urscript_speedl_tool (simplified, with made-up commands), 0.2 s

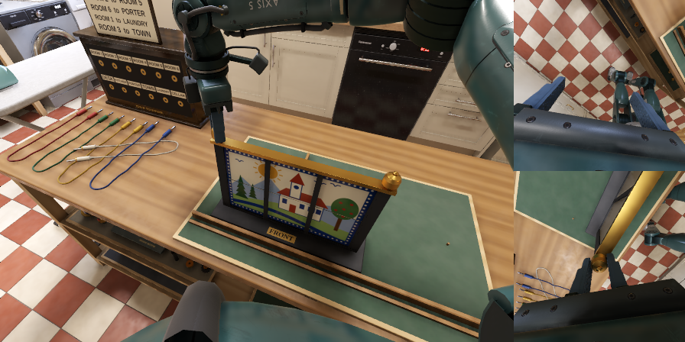R -79 296 409, 0 100 0, 31 0 -95, 26. L -420 204 129, 0 100 0, 98 0 19, 110. Base. Head -11 45. Camera 1339, 0 71 71, 100 0 0

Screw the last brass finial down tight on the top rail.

right: speedl(in_tool([0.000, 0.000, 0.000, 0.00, 0.00, 1.12]), a=5)
right: rq_move(255)
left: speedl(in_tool([0.000, 0.000, 0.000, 0.00, 0.00, 0.00]), a=5)
left: rq_move(0)
set_base([0.000, 0.000, 0.00])
set_head([0.00, 0.00])
